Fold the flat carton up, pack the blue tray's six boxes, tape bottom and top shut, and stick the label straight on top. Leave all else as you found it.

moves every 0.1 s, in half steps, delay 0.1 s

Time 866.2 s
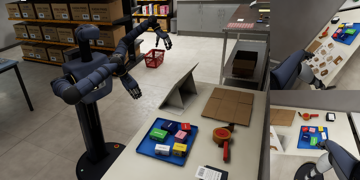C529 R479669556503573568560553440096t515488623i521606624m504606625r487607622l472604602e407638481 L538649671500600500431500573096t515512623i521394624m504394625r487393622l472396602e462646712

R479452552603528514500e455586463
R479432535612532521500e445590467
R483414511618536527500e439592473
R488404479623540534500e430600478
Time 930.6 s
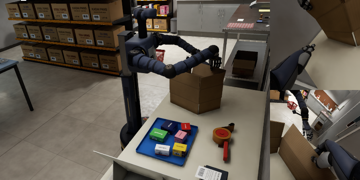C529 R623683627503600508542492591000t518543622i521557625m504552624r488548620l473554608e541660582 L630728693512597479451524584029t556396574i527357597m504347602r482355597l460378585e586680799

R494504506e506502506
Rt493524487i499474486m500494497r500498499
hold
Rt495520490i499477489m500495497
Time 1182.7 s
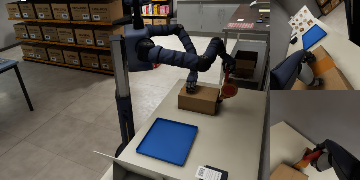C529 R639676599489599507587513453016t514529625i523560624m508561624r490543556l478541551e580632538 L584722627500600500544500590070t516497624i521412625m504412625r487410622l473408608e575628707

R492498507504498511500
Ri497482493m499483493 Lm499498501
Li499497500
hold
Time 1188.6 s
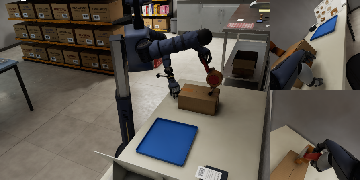C529 R603663617512599494587487453017t514531624i522563625m506563625r490543556l478541551e583596554 L554747646505597475481526595070t515495624i521410625m504410625r487410622l473408608e543654740

R454506525e496466542
R455506523e495470538
R471508515e496482523
Re498496507
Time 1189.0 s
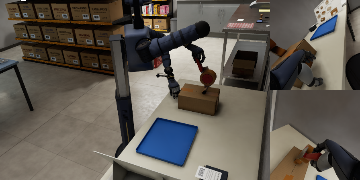C529 R595663621512599494587487453017t514531624i522563625m506563625r490543556l478541551e582589563 L555747646505597475480526595070t515495624i521410625m504410625r487410622l473408608e543654740

hold
hold
R481506507
R462508514
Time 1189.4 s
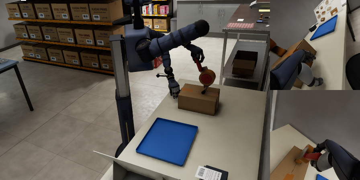C529 R594663621512599494587487453017t514531624i522563625m506563625r490543556l478541551e582589564 L555747646505597475480526595070t515495624i521410625m504410625r487410622l473408608e543654740

R452508521
R451506524
R450506527 L500500500
R452508526e499500543
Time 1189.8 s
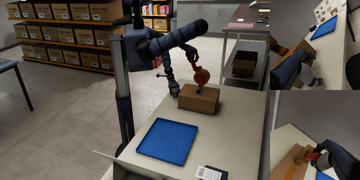C529 R584663626512599494587487453017t514531624i522563625m506563625r490543556l478541551e582589572 L555747646505597475480526595070t515495624i521410625m504410625r487410622l473408608e543654740

R452508526e493490545
R451506528e493494545
R451506528e502518540
R456508525e508536533
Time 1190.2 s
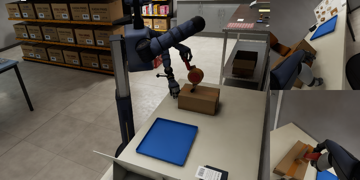C529 R574663632512599494587487453017t514531624i522563625m506563625r490543556l478541551e581588582 L554747646505597474481526595070t515495624i521410625m504410625r487410622l473408608e543654740

R471508515e509530518
hold
hold
hold
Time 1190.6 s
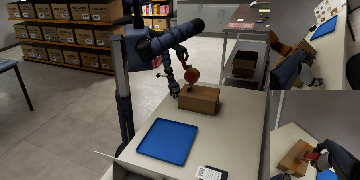C529 R570663633512599494587487453017t514531624i522563625m506563625r490543556l478541551e581591585 L555747646505597475480526595070t515495624i521410625m504410625r487410622l473408608e543654740

R523482487503500508500e498474458 L500496500
R548454474503500509500e479428431 L502492499
R557434469e470416424 L507492495
R550424469t505529488e472440429 L509494490
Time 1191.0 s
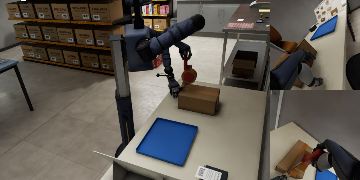C529 R578656629508600495588491453016t511532623i523562625m506564626r490543556l478541551e578580574 L555746646505597475480526595070t515495624i521410625m504410625r487410622l473408608e544653740

R545426471e480464433 L514496491
R539434473e483474440 L519500489
R528452471t507530488m499482491e484480450 L532500484
R514470467e479476461 L543500478l498499500
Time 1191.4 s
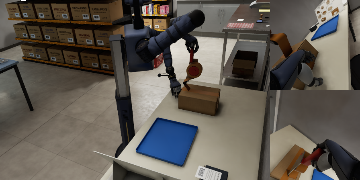C529 R586642623507600496588491453016t512532624i523562625m506563626r490543556l478541551e574574561 L559745643505597474480526595070t515495624i521410625m504410625r487410622l474410609e547653738

R507480466e473468465 L546500475
R506480464e476476464 L544500475l497498500
R505480466e484488461 L544500475
R505480466e486494461 L544500475l497498499
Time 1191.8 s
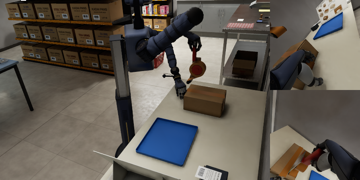C529 R588639616508600496588491453016t513531624i522562625m505562626r490543556l478541551e569570553 L569745638505597475481526595070t515495624i521410625m504410625r487410622l473410609e551654733

R507480466e486496461 L544500475
R507480466e486498461 L544500475l497496499
R507480466e484500461 L544500475l497496499
R506482468e485500465 L537498480l497495498
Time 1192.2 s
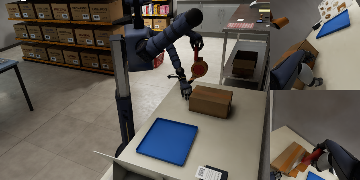C529 R589635608508600496588491453016t513531624i522562625m505562626r490543556l478541551e566570544 L579745633505597475481526595070t515495624i521410625m504410625r487410622l472410609e553657728

R503488480e490498478 L504488501
L468474524
L466448546l500498499
L479424559l501499500
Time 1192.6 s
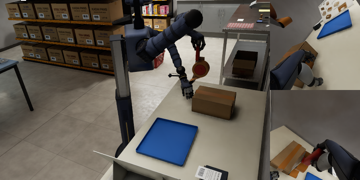C529 R590634605508600496588491453016t513531624i522562625m505562626r490543556l478541551e565569541 L577739637505597475480526595070t515495624i521410625m504410625r487410622l472410609e554650732

L491412563
L495408562
L497408561
L497414556
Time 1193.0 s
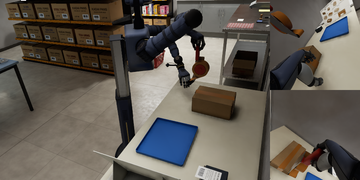C529 R590634606508600496588491453016t513531624i522562625m505562626r490543556l478541551e565569541 L575722649506597474480526594070t515495624i521410625m504410625r487410622l472409608e550637742

L498446535
hold
L500500500
hold
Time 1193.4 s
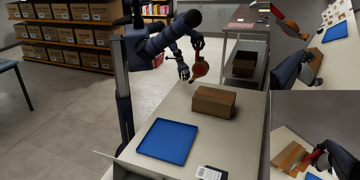C529 R590634606508600496588491453016t513531624i522562625m505562626r490543556l478541551e565569541 L575713655505597474480526595070t515495624i521410625m504410625r487410622l472409608e542629750

hold
hold
R494494502
R494494502 L497498503
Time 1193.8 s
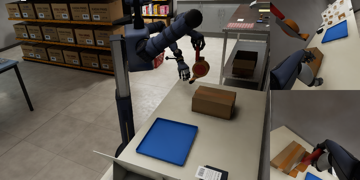C529 R590633606508600496588491453016t513531624i522562625m505562626r490543556l478541551e565569541 L575713655505597475480526595070t515495624i521410625m504410625r487410622l472409608e542629750

R496494501t507531487
R498496501
L499500498
hold
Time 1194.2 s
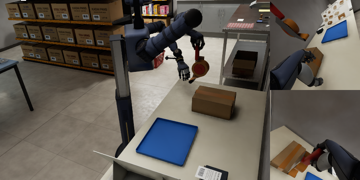C529 R589633606508600496588491453016t515531624i522562625m505561625r490543556l478541551e565569541 L575713655505597475480526595070t515495624i521410625m504410625r487410622l472409608e542629750

L500494500500502500500
Rt503531487 L500458500500516500500
L500420500500530500500
L500404500500538500500
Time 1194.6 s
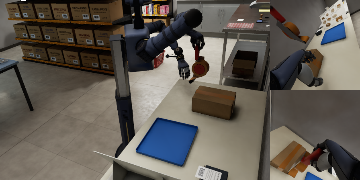C529 R589633606508600496588491453016t515531624i522562625m505561625r490543556l478541551e565569541 L575704655502597474491526596070t515495624i521410625m504410625r487410622l472409608e540626751

L500402500500540500500
L502402499500540500500
L502408499500536500500
L500442500501522502500
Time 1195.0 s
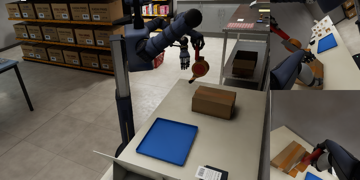C529 R589633606508600496588491453016t515531624i522562625m505561625r490543556l478541551e565569541 L575683655496597475519526595070t515495624i521410625m504410625r487410622l472409608e541620751

L500480500501508502500
hold
hold
hold
hold
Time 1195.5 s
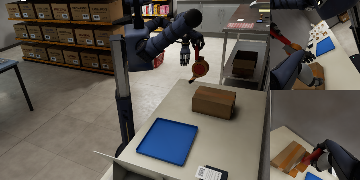C529 R589633606508600496588491453016t515531624i522562625m505561625r490543556l478541551e565569541 L575681655494597475522526594070t515495624i521410625m504410625r487410622l472409608e542619750

hold
L499500498
hold
L500500500
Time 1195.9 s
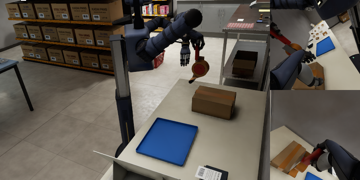C529 R589633606508600496588491453016t515531624i522562625m505561625r490543556l478541551e565569541 L575681655494597475522526594070t515495624i521410625m504410625r487410622l472409608e542619750

hold
hold
hold
L500494494496498499500
Rt502531487 L502486482489496498500
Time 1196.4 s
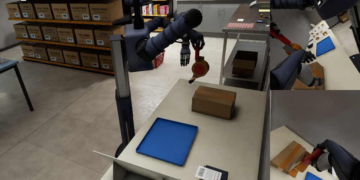C529 R589633606508600496588491453016t515531624i522562625m505561625r490543556l478541551e565569541 L575681655494597475522526594070t515495624i521410625m504410625r487410622l472409608e542619750

L507478472480492497500
L513468465473488495500
L520456461466482493500e484534508
L526446459461476493500e480538509
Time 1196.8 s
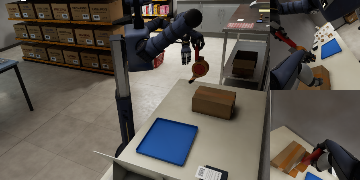C529 R589633606508600496588491453016t514531624i522562625m505562625r490543556l478541551e565569541 L578675648499591459516541590070t515495624i521410625m504410625r487410622l472409608e540624751

L532438465459470493500e477540508
L544432475457464494500
L552430492457458494500
L561432510462450495500
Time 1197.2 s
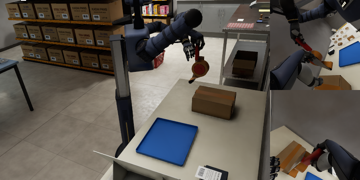C529 R589633606508600496588491453016t514531624i522562625m505562625r490543556l478541551e565569541 L587660640516575435499566575070t515495624i521410625m504410625r487410622l472408608e535632754

L567438531467444497500
L567450550471442502500
L565464568477440506500
L559482581486440509500e449526512
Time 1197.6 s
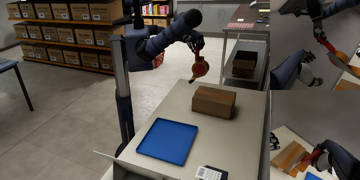C529 R589633606508600496588491453016t514531624i522562625m505562625r490543556l478541551e565569541 L602648648544559432472581552070t515495624i521410625m504410625r487410622l472408608e525640756

L548498591493442515500e450520510
L535516596501444521500e450516510
L520528595507450525500e450512510
L506536592510456528500e454506508
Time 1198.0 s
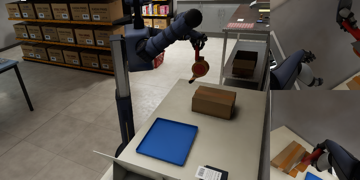C529 R589633606508600496588491453016t514531624i522562625m505562625r490543556l478541551e565569541 L612649669561564453444576532070t515495624i521410625m504410625r487410622l472408608e514643758

L491544586513462529500e456500507
L479546576517468530500e462496507
L472544563518474532500e469494507
L466540553517482530500e470492506
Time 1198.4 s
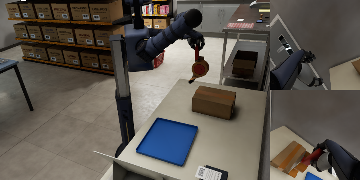C529 R589633606508600496588491453016t514531624i522562625m505562625r490543556l478541551e565569541 L609659687554581476422559521070t515495624i521410625m504410625r487410622l472408608e506642760

L465536545516486526500e476490504
L465530534515490524500e482492504
L471522525512494521500e488494502
L477516519507496514500e490494502
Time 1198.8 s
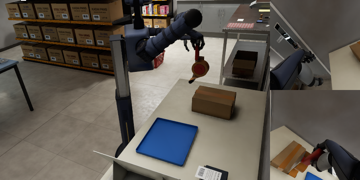C529 R589633606508600496588491453016t514531624i522562625m505562625r490543556l478541551e565569541 L601666697539592490410540518070t515495624i521410625m504410625r487410622l472408608e501640761

L485510512505498509500e492494503
L491504505e497500499
Le499502498
hold
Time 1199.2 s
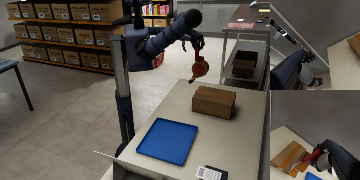C529 R589633606508600496588491453016t514531624i522562625m505562625r490543556l478541551e565569541 L599668699534594493408535519070t515495624i521410625m504410625r487410622l472408608e500639761

hold
B500500501
B500500505
B500500514
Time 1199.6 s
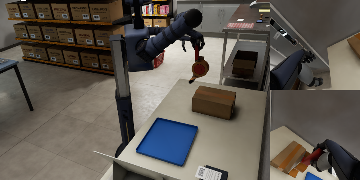C529 R590633606508600496588491453016t514531624i522562625m505562625r490543556l478541551e565569542 L598668699534594493408535518070t515495624i521410625m504410625r487410622l472408608e499639761

B501500524
B501500533
L499500503500498500500 B501500541
R499498503 B502500549
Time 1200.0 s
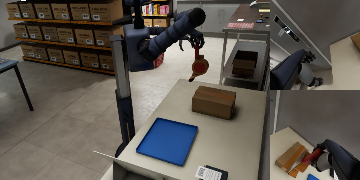C529 R591633616508600497592491462016t514531624i522562625m505562625r490543556l478541551e573569550 L591668710534594497407534509070t515495624i521410625m504410625r487410622l472408608e487640762

L496498501 B502500556
R499496503 B502500562
B502500568
L498500501 B502500573
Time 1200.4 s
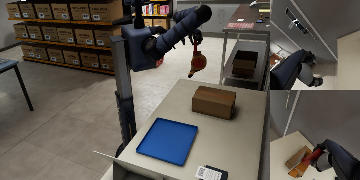C529 R592633637508600498597491479016t514531624i522562625m505562625r490543556l478541551e586569568 L574668728534594503406534491070t515495624i521410625m504410625r487410622l472408608e462639761

B502500577
L498500501 B503500580
B503500581
B502500582
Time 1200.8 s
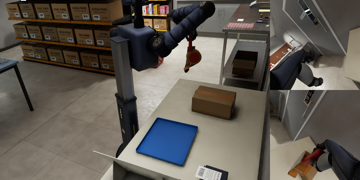C529 R586633662509600500600491503016t514531624i522562625m505562625r490543556l478541551e597569594 L548668747533594511411534470070t515495624i521410625m504410625r487410622l472408608e432639752

B502500582
L497498499 B503500580
B503500577
B502500574
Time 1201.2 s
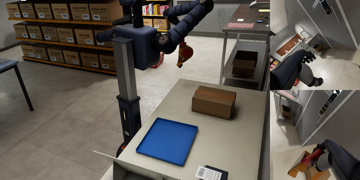C529 R577633683509600502597491524016t514531624i522562625m505562625r490543556l478541551e602569615 L521668758530594518420534452070t515495624i521410625m504410625r487410622l472408608e410639740

B502500570
B502500564
B502500557
B502500550
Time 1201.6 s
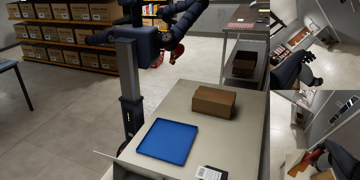C529 R562633703508600504589491545016t514531624i522562625m505562625r490543556l478541551e601569646 L491668763525594524433534435070t515495624i521410625m504410625r487410622l472408608e384639718

R501498497 B502500543
L504500499 B501500534
B500500525
B500500516
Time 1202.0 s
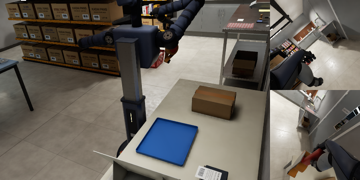C529 R554633711507600505584491554016t514531624i522562625m505562625r490543556l478541551e598569658 L477668764522594526440535428070t515495624i521410625m504410625r487410622l472408608e375640707

R503496497 L501498497
B495500497
R502498499 B485500489
B473500481
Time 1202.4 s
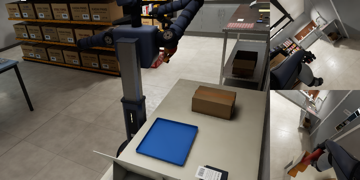C529 R553634709507600504584492554016t514531624i522562625m505562625r490543556l478541551e597569656 L476669762522594526440534428070t515495624i521410625m504410625r487410622l472408608e374640705

B462501474
R495492485 L496494489500502500500 B453502467
B445502463
L501498496 B439502461
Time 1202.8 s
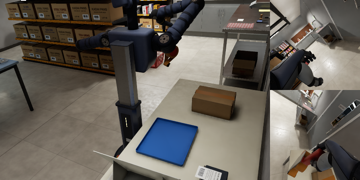C529 R552633684508600504588491546016t514531624i522562625m505562625r490543556l478541551e591569628 L480668744524594523433534434070t515495624i521410625m504410625r487410622l472408608e373640698

R499496498 B435503458
L497498499 B434503456
B435503458
B439502461
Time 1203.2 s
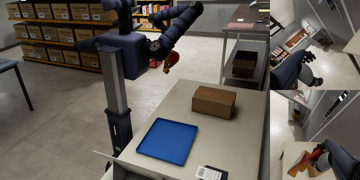C529 R546633654508600503593491536016t514531624i522562625m505562625r490543556l478541551e581569598 L482668722527594521426534442070t515495624i521410625m504410625r487410622l472408608e371640690

B444502464
B451502468
B459501473
L501502504 B470501482
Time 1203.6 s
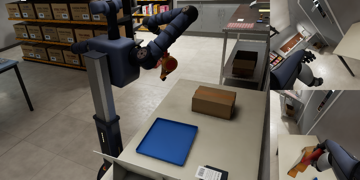C529 R537633625509600502596491525016t514531624i522562625m505562625r490543556l478541551e563569561 L481668699529594518420534451070t515495624i521410625m504410625r487410622l472408608e367640679

R500500506 L499502504 B482501489
R503500508 B493501494
B502500491
L504504505500500500500 B508500477
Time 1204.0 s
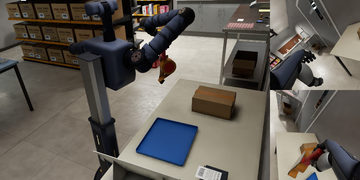C529 R535633619509600502597491522016t514531624i522562625m505562625r490543556l478541551e560569555 L481668696530594517418534453070t515495624i521410625m504410625r487410622l472408608e367640678

L504502501 B512500460
R504498494 B515500447
L504498494 B518499436
L505498496 B520499429
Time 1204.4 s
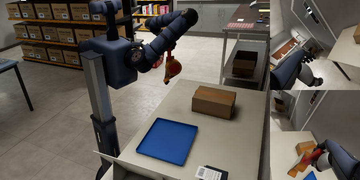C529 R545633612509600501599491511016t514531624i522562625m505562625r490543556l478541551e562569547 L500668694532594513414534463070t515495624i521410625m504410625r487410622l472408608e381640688

B521499427
B521499428
B519499432
B517499440
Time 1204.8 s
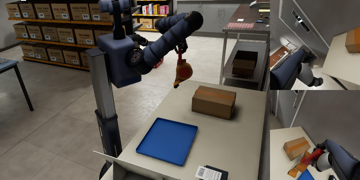C529 R562633593509600499599491487016t514531624i522562625m505562625r490543556l478541551e562569524 L538668683534594505407534485070t515495624i521410625m504410625r487410622l472408608e424641706

B514499451
L496498499 B510500465
B505500482
L493500505
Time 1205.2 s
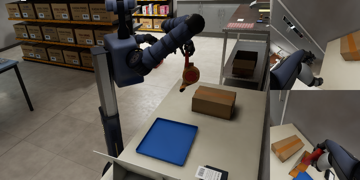C529 R568633582508600498597492476016t514531624i522562625m505562625r490543556l478541551e560569514 L554668675534594502406534495070t515495624i521410625m504410625r487410622l472408608e443641711

R493494505
L494498502
hold
hold
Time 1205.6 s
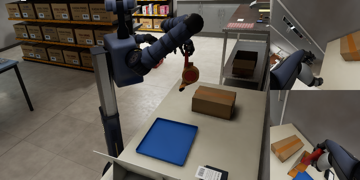C529 R567633583509600498597491476016t514531624i522562625m505562625r490543556l478541551e560569514 L553668675534594502406534495070t515495624i521410625m504410625r487410622l472408608e443640711

hold
hold
hold
hold
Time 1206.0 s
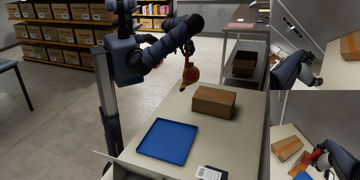C529 R568633583508600498597491476016t514531624i522562625m505562625r490543556l478541551e560569514 L553668675534594502406534495070t515495624i521410625m504410625r487410622l472408608e442640711

R500504500e500506500 L500506500e500508500
R500518500e500520500 L500520500e500520500
R499532498e497534499 L500534500e500534500
R500542500e500542500 L500544500e500544500
